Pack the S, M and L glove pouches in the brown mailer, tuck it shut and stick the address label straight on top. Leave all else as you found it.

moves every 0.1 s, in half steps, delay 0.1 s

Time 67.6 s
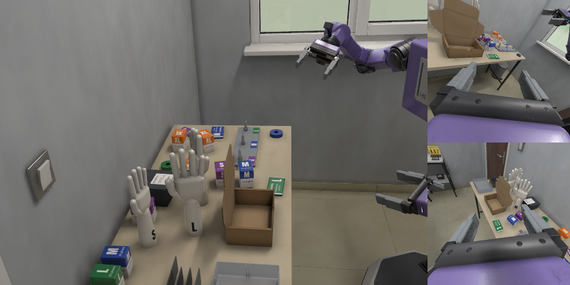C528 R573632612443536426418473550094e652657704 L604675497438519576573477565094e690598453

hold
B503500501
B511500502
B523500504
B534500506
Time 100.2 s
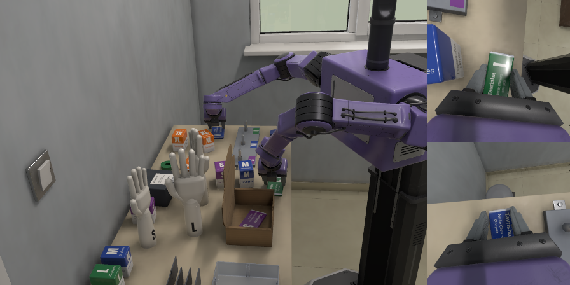C528 R488722702504580560600499494050e563648678 L539723581513587548597498477050e552618498

R500480504 L496480502
R501472502500500500520 L498474501499500503532
R502470499 L500472500
R504476498 L501478497
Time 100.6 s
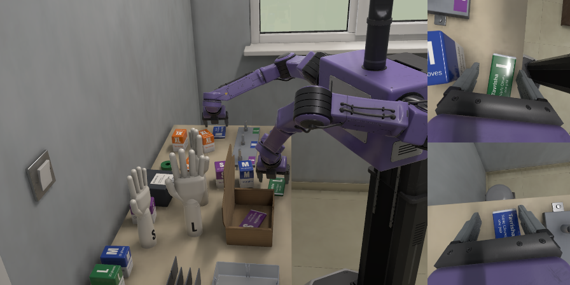C528 R488718702504580560600499494082e565648679 L539719582512587547597499477082e553614498

hold
hold
hold
hold
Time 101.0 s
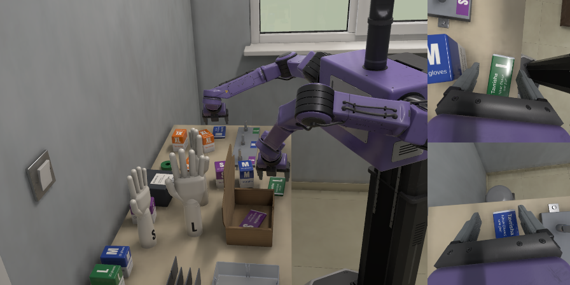C528 R488718702504580560600499494082e565648679 L539718582512587547597499477082e553613498

hold
hold
hold
R506512499 L507512492500500500497
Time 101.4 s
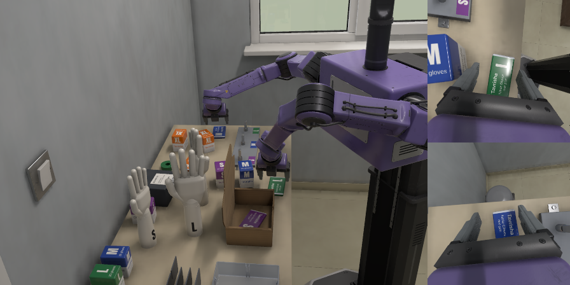C528 R488718702504580560600499494082e565648679 L539718581512587547597499477082e553613498

R513522500500500500496 L512522484
R515530499 L512530484
R509530500 L506530490501500502497
R504526500 L504528495
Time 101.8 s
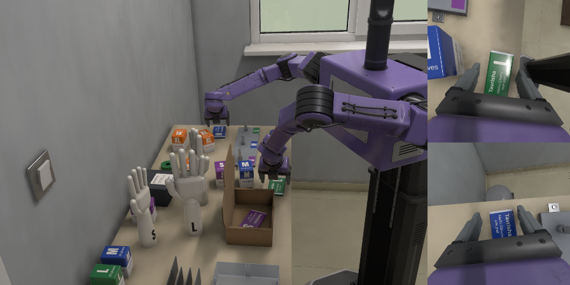C528 R490722702504580560600499494078e566649679 L540722579511587547597500477076e553615497

R500522500 L502524499
R500516500 L500516500
R499510498 L500510500
hold
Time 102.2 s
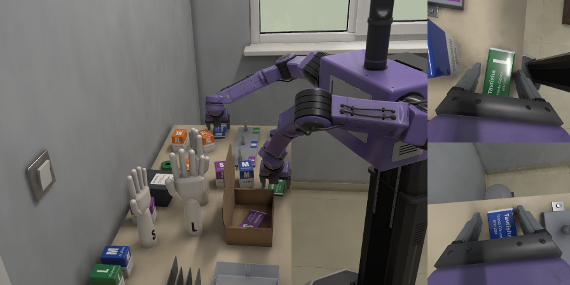C528 R490724702504580560600499494077e565649679 L540725579511587547597500477076e552616498

hold
hold
R500502500500500500494 L500502500500500500494
hold
L500502500500500500494
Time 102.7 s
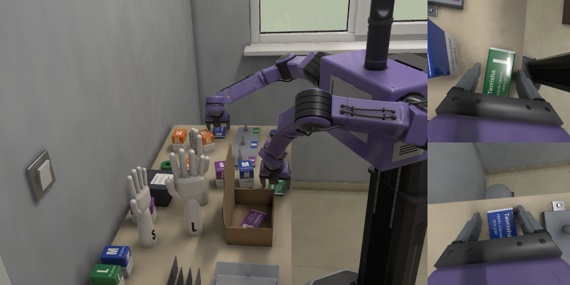C528 R490724702504579561600500494072e565650678 L540725579511587547597500477070e552617498

R502502499500498500494
L500502500500500500494
R502502499500500500494
L500502500500500500494
